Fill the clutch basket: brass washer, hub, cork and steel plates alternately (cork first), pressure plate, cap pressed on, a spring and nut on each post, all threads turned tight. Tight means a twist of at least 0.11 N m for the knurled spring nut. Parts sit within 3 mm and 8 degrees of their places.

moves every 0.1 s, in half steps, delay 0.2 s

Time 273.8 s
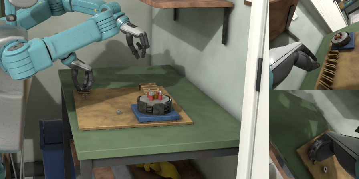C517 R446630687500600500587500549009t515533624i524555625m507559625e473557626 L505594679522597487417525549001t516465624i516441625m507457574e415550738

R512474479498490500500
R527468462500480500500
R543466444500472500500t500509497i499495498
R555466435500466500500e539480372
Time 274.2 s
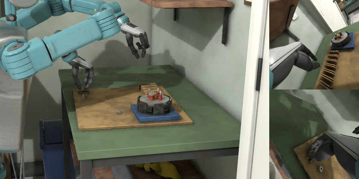C517 R448627684500600500584500554009t516533624i524555625m506559625e474555623 L505594680522597487417525549001t516465624i516441625m507457574e415550738

R563468433500462500500t500510497m500495498e532490357
R567470434500462500500t499511496m500494497e519498348
R571472436500462500500i498496498m500493497
R571472436498462500500t499512496i498495498
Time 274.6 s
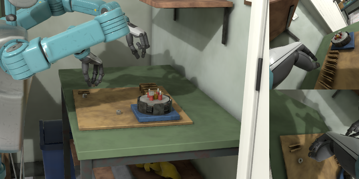C517 R460620670500600500568500573007t516534624i524553625m506559625e482551597 L505594679522597487417525549001t516465624i516441625m507457574e415550738

R571474434498464500500
R571476434500464500500t500511497
R573476436500462500500
R573476436500460500500e472524424 Le500500502
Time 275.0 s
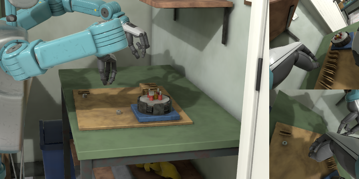C517 R475614656500600500545500589007t515534624i523553625m506559625e481555566 L505594679522597487417526549001t516465624i516441625m507457574e415550738

R573476438500460500500
R573478438498462498500
R573482436498462498500
R573482436500460498500
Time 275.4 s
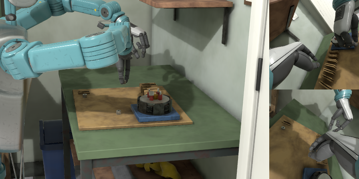C517 R491608642499600501519499598007t515534624i523553625m506559625e475561549 L505594679522597487417526549001t516465624i516441625m507457574e415550738

R573486436500460500500
R569492440498464500500
R553500457498472498500
R530506475500482498500
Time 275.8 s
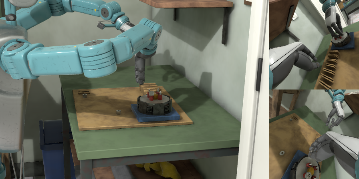C517 R507605628499600501491499600007t515534624i523553625m506559625e474566545 L505594679522597487417525549001t516465624i516441625m507457574e415550738

R513506489500492498500
Rt499509497i500497499
Rt498507498i500498500m500494498
R500500500498500500500
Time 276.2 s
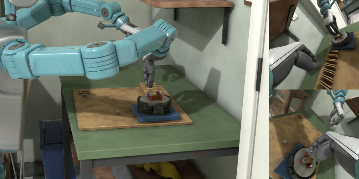C517 R513606623500600501479499598007t515534624i523553625m506559625e476568547 L505594679522597487417525549001t516465624i516441625m507457574e415550738

R500500500e500492502
Ri499498499
hold
hold
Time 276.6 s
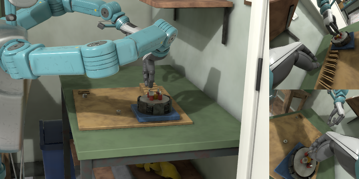C517 R513606623500600500479500598008t514534624i524553625m506559626e476567547 L505594679522597487417525549001t516465624i516441625m507457574e415550738

R498506502
R494512504
R496516502
R498516500
